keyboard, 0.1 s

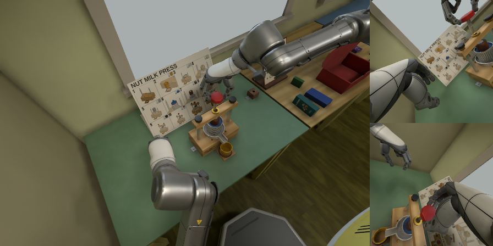R 77 488 444, 0 100 0, -99 0 14, 39, tips 13 19 134, 26 74 136, 6 74 135, -11 47 60. L -108 557 253, -17 95 26, 29 30 -91, 44, tips 14 -21 134, 26 -81 135, 7 -81 136, -11 -43 71. Base. Camera 789, -6 83 56, 100 7 0

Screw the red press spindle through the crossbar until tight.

R> k1 l1 x15
